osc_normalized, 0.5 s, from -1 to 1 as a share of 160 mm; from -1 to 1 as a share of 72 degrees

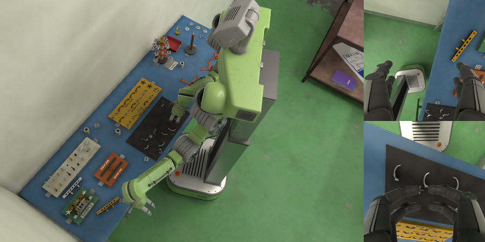R 241 -19 29, 19 0 -98, -1 100 0, 14, tips 18 -15 130, 18 15 131, -18 15 131, -18 -15 131. L 297 532 129, 0 0 -100, 98 -18 0, 126, tips 18 74 147, 18 -74 147, -18 -74 147, -18 74 147. Base. Camera 149 791 1505, 2 -47 -88, -97 -21 9

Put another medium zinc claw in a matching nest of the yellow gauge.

[0.005, 0.000, -0.091, 0.000, 0.000, 0.000, 0.78, 0.000, 0.000, 0.000, 0.000, 0.000, 0.000, 0.000, 0.000, 0.000, 0.000, 0.000, 0.000, 0.000, 0.000, 0.000, 0.000, 0.000, 0.000, -1.00, 0.000, 0.000, 0.000, 0.000, 0.000, 0.000, 0.000, 0.000, 0.000, 0.000, 0.000, 0.000, 0.000, 0.000, 0.000]
